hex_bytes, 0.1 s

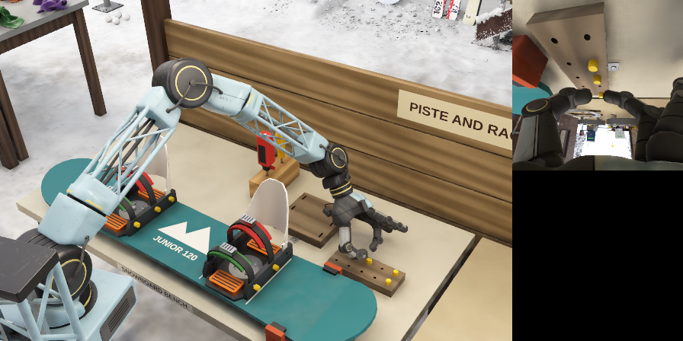R 238 1178 1245, 37 82 -44, 75 2 67, 17, tips 0 -21 158, 30 124 157, 0 19 160, -30 122 159. Base. Camera 1239, -4 58 81, 100 6 0

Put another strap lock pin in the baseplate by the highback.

82F80283680780E80CE48800800800800800800800800800800800800800800800
